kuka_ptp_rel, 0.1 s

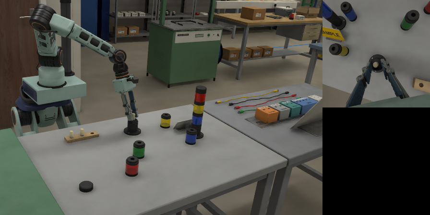R joints 35 48 76 119 -73 48 56, 496 193 89, 30 14 -94, 40 -92 -1, 33. Torso joints 296. Camera 1756 -725 787, -70 61 -39, 63 78 8

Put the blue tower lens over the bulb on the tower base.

PTP_REL {A1 1.14, A2 -0.28, A3 1.42, A4 -0.18, A5 1.41, A6 0.55, A7 -2.24}
